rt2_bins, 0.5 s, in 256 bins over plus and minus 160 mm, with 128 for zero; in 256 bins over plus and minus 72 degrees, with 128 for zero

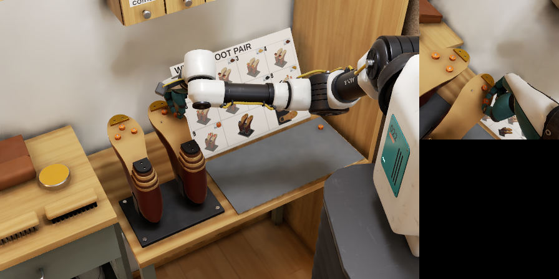R 436 -533 990, 0 0 -100, 56 -83 0, 5, tips 15 32 124, 16 59 125, 6 44 67, -10 42 59, -21 40 54. Base. Camera 368 581 1912, -1 -73 -68, -100 6 -4

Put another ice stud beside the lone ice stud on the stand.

0 128 128 127 128 128 128 255 128 128 128 128 128 128 128 128 128 128 128 128 128 128 128 128 128 128
